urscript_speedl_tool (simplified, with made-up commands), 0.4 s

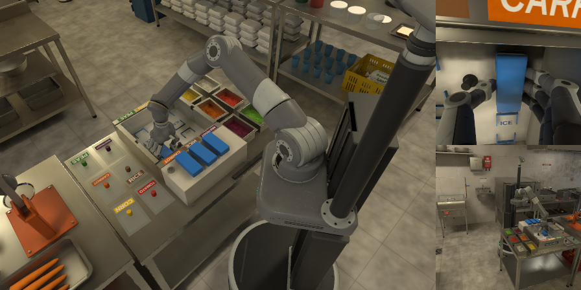R -308 1083 920, -7 99 -7, -73 -10 -68, 50, tips 0 -34 175, 30 39 178, 0 39 178, -30 39 178. Base. Camera 1929, -4 75 66, 100 5 0

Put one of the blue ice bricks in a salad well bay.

speedl(in_tool([0.001, 0.000, 0.016, 0.00, 0.00, 0.00]), a=5)
rq_move(161)
set_thumb([0.000, -0.047, 0.010])
set_index([0.000, 0.029, 0.004])
set_middle([0.000, 0.029, 0.003])
set_ring([0.000, 0.034, 0.005])
set_base([0.000, 0.000, 0.000])
